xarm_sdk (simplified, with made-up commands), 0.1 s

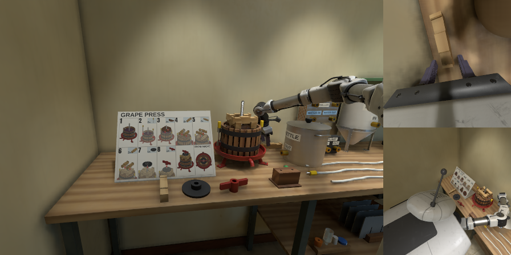R 889 -70 46, 15 -34 -93, -99 -1 -15, 49. Base. Camera -55 523 407, 96 -14 -26, -14 -99 1
arm.set_servo_cartesian([889.3, -70.4, 46.2, -170.7, -19.4, -92.7])
arm.set_gripper_position(380)
base.move(0.0, 0.0, 0.0)

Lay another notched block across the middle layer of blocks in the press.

arm.set_servo_cartesian([891.7, -75.5, 32.5, -170.6, -19.4, -92.6])
